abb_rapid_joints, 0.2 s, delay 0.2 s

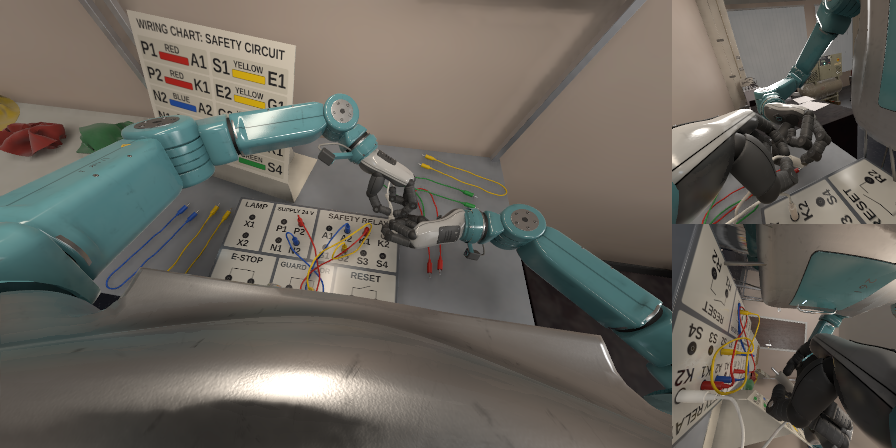R joints 17 52 -43 115 128 -45 -141, 335 -71 997, 48 75 -46, -66 65 38, 9, tips 18 30 107, 18 63 107, 6 45 63. L joints 69 15 -83 78 125 -62 -42, 341 -79 1010, -56 -20 -81, 4 96 -27, 0, tips 18 -36 106, 21 -53 109, 7 -45 63. Torso joints 390. Base. Camera 104 9 1425, 44 6 -90, 14 -99 0
T_ROB_R: MoveAbsJ [17.2,52.0,-42.9,115.2,128.2,-45.1,-141.5], vmax, fine, tool0;
T_ROB_R: g_MoveTo 9.0;
T_ROB_R: Set_thumb [18.5,29.7,106.8];
T_ROB_R: Set_index [17.9,62.6,107.1];
T_ROB_R: Set_middle [6.2,44.8,63.0];
T_ROB_L: MoveAbsJ [68.6,15.0,-82.8,78.3,125.5,-61.6,-41.6], vmax, fine, tool0;
T_ROB_L: g_MoveTo 0.0;
T_ROB_L: Set_thumb [17.7,-35.7,106.3];
T_ROB_L: Set_index [20.9,-53.1,108.6];
T_ROB_L: Set_middle [6.6,-45.3,63.2];
Set_torso [390.0];
Set_base [0.0,0.0,0.0];

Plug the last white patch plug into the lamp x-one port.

T_ROB_R: MoveAbsJ [16.1,53.5,-41.8,116.4,129.1,-45.2,-141.8], vmax, fine, tool0;
T_ROB_R: Set_thumb [17.5,29.5,106.6];
T_ROB_R: Set_index [17.3,63.4,107.0];
T_ROB_R: Set_middle [6.2,42.4,72.4];
T_ROB_L: MoveAbsJ [68.7,15.0,-82.8,78.4,125.4,-61.5,-41.5], vmax, fine, tool0;
T_ROB_L: Set_thumb [18.5,-46.0,100.4];
T_ROB_L: Set_index [20.7,-42.6,101.6];
T_ROB_L: Set_middle [6.7,-45.2,62.8];
Set_base [0.1,0.1,0.0];
